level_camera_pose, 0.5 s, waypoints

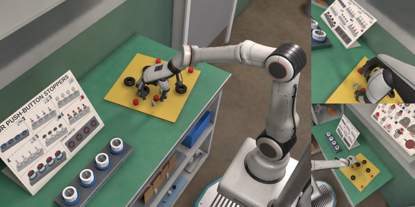R -8 1127 1069, -4 100 1, -97 -4 23, 59, tips 21 26 176, 34 106 178, 9 107 178, -14 57 94, -30 56 85. Base. Camera 1201, 0 74 67, 100 0 0
R498782517496600501403496523059t500500500i500500500m500500500r500500500l500500500 B500500500

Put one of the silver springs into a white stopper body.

R498789517496600501403496523029t500512500i500485500m500484500l500500499
